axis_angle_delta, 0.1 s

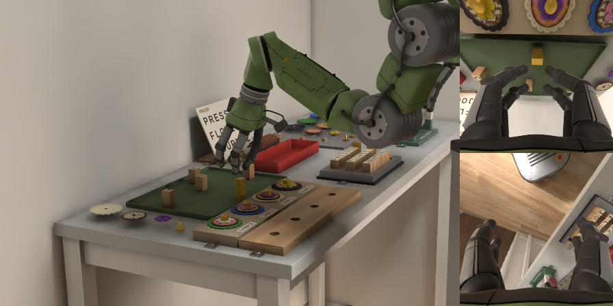R 341 -154 176, 0 0 -100, 34 94 0, 126, tips 18 -74 147, 18 74 147, -18 74 147, -18 -74 147. L 383 376 85, 25 22 -94, -67 74 0, 26, tips 18 21 146, 18 -21 146, -18 -21 147, -18 21 146. Base. Camera -1139 847 497, 93 -28 -24, -30 -95 -3

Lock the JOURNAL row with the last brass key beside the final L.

right position: 0.0 0.0 0.0
left position: 0.0 0.0 -0.3; gripper: 2.6; thumb: 0.0 0.0 0.0; index: 0.0 0.0 0.0; middle: 0.0 0.0 0.0
base: 0.0 0.0 0.0
